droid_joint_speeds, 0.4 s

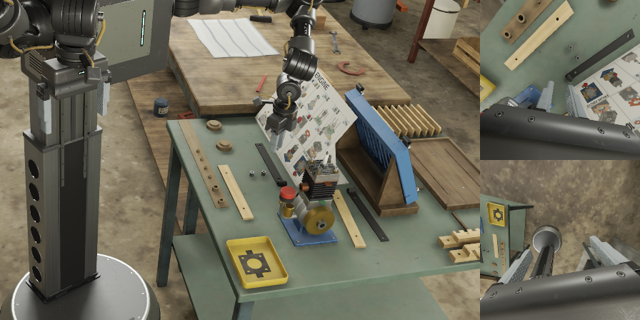R joints -29 146 46 97 -83 46 136, 477 -352 1391, 0 0 -100, 0 -100 0, 110. L joints 91 69 -122 119 -62 -14 -32, 362 446 964, 0 0 -100, -21 98 0, 26. Torso joints 888. Base. Camera 1392 -956 2086, -52 63 -57, 69 71 15

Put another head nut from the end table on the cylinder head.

[0.00, 0.00, 0.00, 0.00, 0.00, 0.00, 0.00, 0.00, -0.64, 0.03, -0.03, -0.11, 0.57, -0.37, 1.16, 0.77, 0.000, 0.000, 0.000, 0.000]
